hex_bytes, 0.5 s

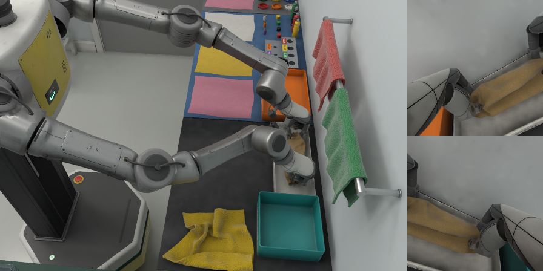R 296 1013 669, 3 99 10, 97 0 -24, 0, tips 17 39 133, 18 57 134, 7 48 72, -11 45 64. L 314 1013 841, 0 99 -10, -100 0 4, 0, tips 17 -40 133, 18 -60 134, 7 -47 72, -11 -45 64. Base. Camera 1036, 0 77 64, 100 0 0

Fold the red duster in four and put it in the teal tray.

800800800800800800C427F37AB7FE80185B7FF8027EC843801805836800800800800800800C4A7EC8528087F679C8097F47FA822800818828800800800
